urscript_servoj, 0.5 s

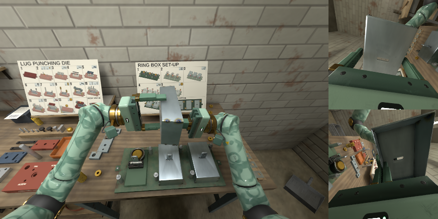R joints 19 9 -6 114 128 -94 65, 401 -38 277, -1 100 8, 1 -8 100, 2. L joints 32 19 -23 119 116 -70 70, 401 -12 327, 2 -100 1, -1 -1 -100, 110. Torso joints 375. Base. Camera 138 -4 570, 76 -4 -65, -5 -100 0
servoj([0.3397, 0.1644, -0.1092, 1.9852, 2.2390, -1.6330, 1.1287]) # right
rq_move(250) # right
servoj([0.5605, 0.3370, -0.4091, 2.0787, 2.0174, -1.2237, 1.2222]) # left
rq_move(0) # left
set_torso([0.375])
set_base([0.000, 0.000, 0.0000])

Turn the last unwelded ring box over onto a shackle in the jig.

servoj([0.3386, 0.1621, -0.1081, 1.9869, 2.2409, -1.6304, 1.1276]) # right
rq_move(255) # right
servoj([0.5628, 0.3413, -0.4121, 2.0835, 2.0119, -1.2233, 1.2315]) # left
rq_move(47) # left
set_base([0.000, 0.000, 0.0002])
